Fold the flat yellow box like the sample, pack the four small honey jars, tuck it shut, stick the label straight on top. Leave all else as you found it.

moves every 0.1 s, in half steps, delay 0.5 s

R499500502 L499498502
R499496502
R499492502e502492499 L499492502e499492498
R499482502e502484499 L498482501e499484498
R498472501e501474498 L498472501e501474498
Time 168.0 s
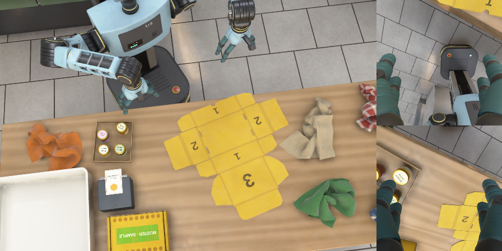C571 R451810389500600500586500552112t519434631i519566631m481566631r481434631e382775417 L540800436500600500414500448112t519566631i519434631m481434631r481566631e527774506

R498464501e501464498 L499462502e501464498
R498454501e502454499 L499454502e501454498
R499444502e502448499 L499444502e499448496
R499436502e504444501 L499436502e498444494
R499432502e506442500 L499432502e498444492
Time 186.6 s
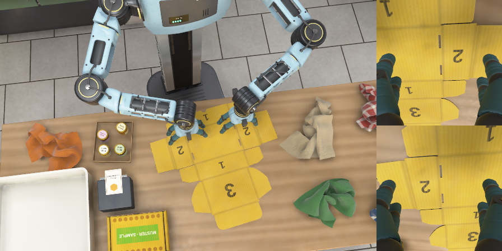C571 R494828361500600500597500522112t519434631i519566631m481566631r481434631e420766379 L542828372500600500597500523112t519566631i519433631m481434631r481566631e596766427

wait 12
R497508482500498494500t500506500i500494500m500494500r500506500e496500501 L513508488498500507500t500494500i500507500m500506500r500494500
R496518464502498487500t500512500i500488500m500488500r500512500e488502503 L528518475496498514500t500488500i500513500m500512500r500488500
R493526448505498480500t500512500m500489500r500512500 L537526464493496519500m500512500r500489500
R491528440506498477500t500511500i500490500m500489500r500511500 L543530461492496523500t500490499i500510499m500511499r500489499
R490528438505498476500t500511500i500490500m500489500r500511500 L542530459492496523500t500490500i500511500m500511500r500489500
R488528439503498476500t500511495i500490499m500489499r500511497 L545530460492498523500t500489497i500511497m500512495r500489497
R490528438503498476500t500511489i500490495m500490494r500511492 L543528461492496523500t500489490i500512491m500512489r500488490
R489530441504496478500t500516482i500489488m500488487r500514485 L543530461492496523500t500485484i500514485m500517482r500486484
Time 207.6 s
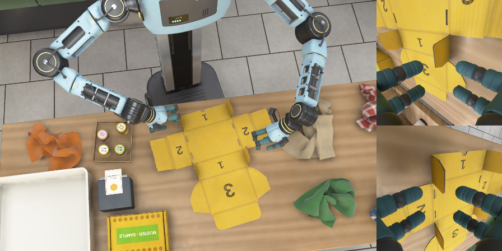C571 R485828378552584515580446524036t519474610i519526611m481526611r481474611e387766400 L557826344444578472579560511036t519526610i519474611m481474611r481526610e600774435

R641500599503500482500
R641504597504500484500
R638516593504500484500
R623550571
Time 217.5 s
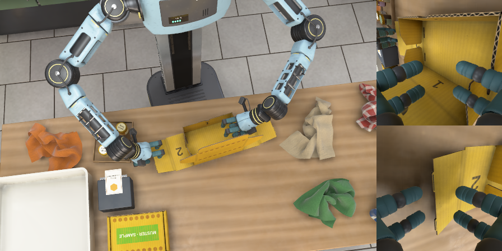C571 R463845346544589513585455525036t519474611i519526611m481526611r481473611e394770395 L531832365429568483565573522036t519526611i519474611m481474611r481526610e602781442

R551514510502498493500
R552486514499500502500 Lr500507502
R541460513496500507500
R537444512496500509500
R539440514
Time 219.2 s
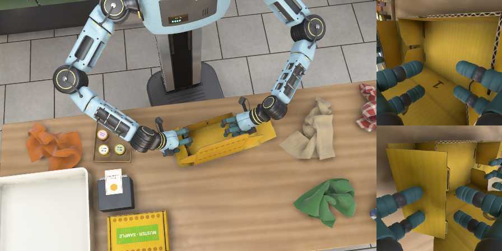C571 R495827354561577519573436523036t519474610i519526611m481526611r481473611e402771389 L531832365429568483565573522036t519526611i519474611m481474611r481526611e602781442

hold
hold
R462502490
R418502476t500499501
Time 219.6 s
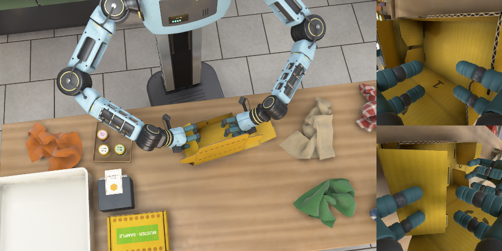C571 R501824356567571521568430521036t519474610i519526611m481526611r481474611e403773389 L531832365429568483565573522036t518526611i519474611m481474611r481526611e602781442

R377504463
R354504457 Lt502504502
R347508455
R350514456e462480526
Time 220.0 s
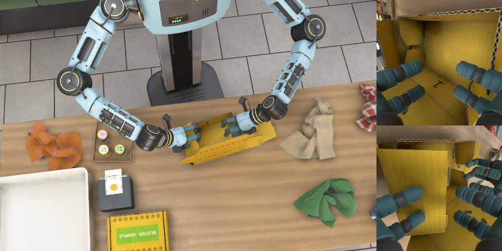C571 R501824356568571521568429521036t519474610i519526611m481526611r481474611e403773389 L531832365429568483565573522036t517527611i519474611m481474611r481526611e602781442

R370538463t500501499 Lr500507502
R402564470
R455580488
R506578505
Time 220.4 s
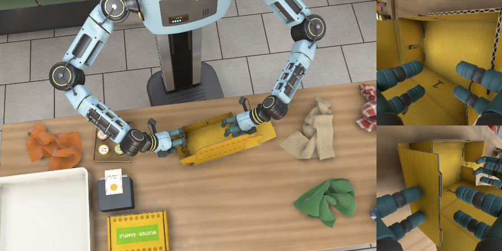C571 R482825350568571521568429521037t519473611i519526611m481526611r481474611e394771395 L531832365429568483565573522036t518527611i519474611m481474611r481526611e602781442

R553550518499500498500
R583516528502500493500
R601488533504500486500
R609472537507500479500e522516489 Lr500506502
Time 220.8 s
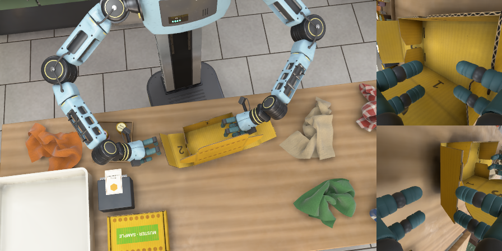C571 R463832344568570521567429521036t519474611i519526611m481526611r481474611e392771397 L531832365429568483565573522037t519527611i519474611m481474611r481527611e602781442

R610470535507500475500e526518488
R606474534507500475500
R599480532504500486500
R587488529500500500500 Lt500503501
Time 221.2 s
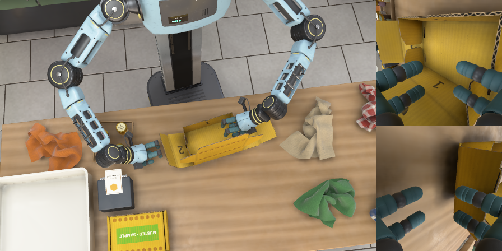C571 R470839346569569522565427520036t519474610i519526611m481526611r481474611e396775396 L530832365429568483565573522037t519527611i519474611m481474611r481527611e602781442

R567496524491500526500
R547504518483500551500
R531510512480500566500
R518516505474502574500t500504499i500497499m500496499r500503499
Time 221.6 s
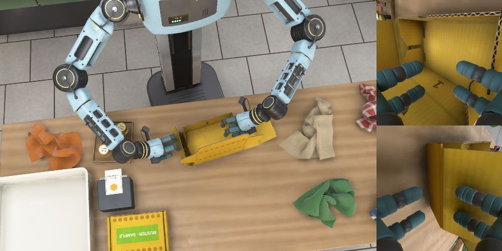C571 R488835352577558524556419517036t519474610i519526610m481526611r481474611e400778394 L531832365429568483565573522037t519527611i519474611m481474611r481527611e602781442

R509528504465504575500e557456452
R502538501454506572500t500503499i500497499m500496499
R498544501445508560500i500501500m500499500r500503499
R496544499441508546500i500501500r500506499
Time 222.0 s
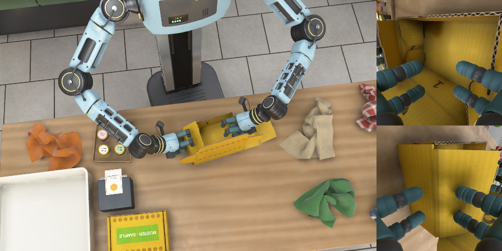C571 R498835355567571522567429521036t519474610i519526610m481526610r481474611e404775389 L530832365429568483565573522036t519526611i519474611m481474611r481527611e602781442

R493538496441508532500m500501500
R493532496445508520500r500503500
R490522495450508513500t500502499i500497499m500497498r500502498 Lt500504502
R493514496456506505500t500504498i500494498m500494497r500503497
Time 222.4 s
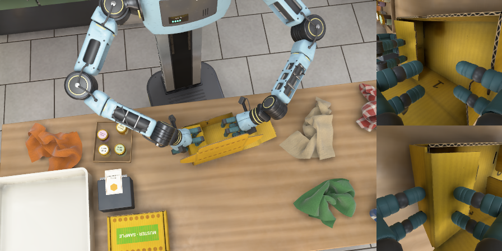C571 R499840356535594505589466530030t519477609i519523609m481522609r481476610e413770383 L531832365429568483565573522036t519526611i519474611m481474611r481527611e602781442

R492508494463506500500t500504498i500493498m500493497r500504497
R492506494468504499500t500504498i500494498m500494498r500504498 Lr500505501
R490508493477504500500t500503498i500494498m500495498r500504498
R490514493487502504500t500502499r500504499
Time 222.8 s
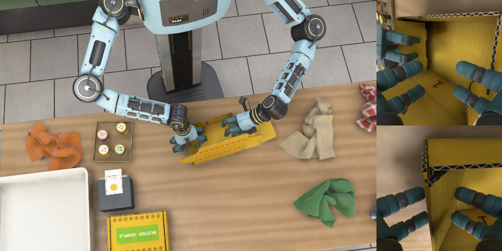C571 R497846354517595474594492532031t519478609i519524609m481523609r481481609e417771382 L531832365429568483565573522036t519526611i519474611m481474611r481527611e602781442

R490522495495502504500
R491528496i500496500
R493530498t500501500m500499500
R493530498i500498501
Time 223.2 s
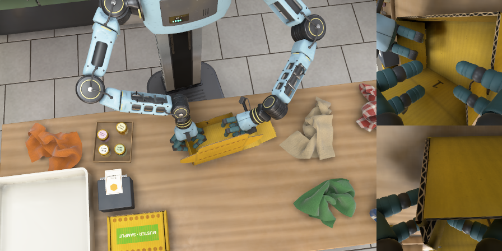C571 R497847353515588455595499530022t519482607i519520606m481516606r481484607e416773383 L531832365429568483565573522036t519526611i519474611m481474611r481527611e602781442

R493530496
R498502499500500500500 L498500499500500500500
hold
Rt500503500i500497500m500497500r500504499 L497500497
